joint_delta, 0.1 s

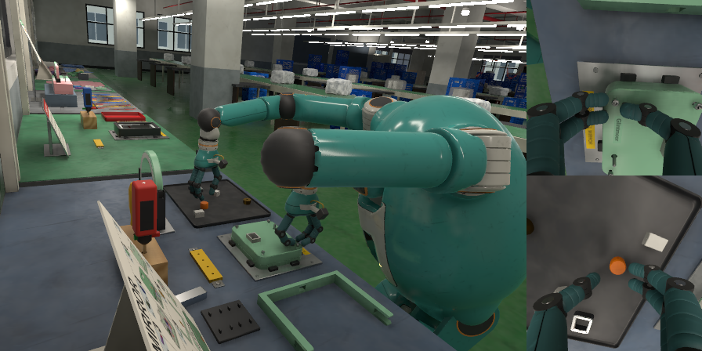R joints 91 61 -73 81 89 -82 -11, 571 -257 54, 1 -1 -100, 63 78 0, 36, tips 0 -27 146, 12 27 147, -12 26 147. L joints 103 39 -87 127 -99 78 140, 307 17 43, 1 0 -100, 87 49 1, 12, tips 0 15 129, 12 -14 131, -12 -14 130. Torso joints 438. Base. Camera 447 816 483, -5 -95 -31, -100 2 9

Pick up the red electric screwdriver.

R500500500500500500500499t500500500i500500500m500500500 L504502505503507503501501t500500500i500500500m500500500
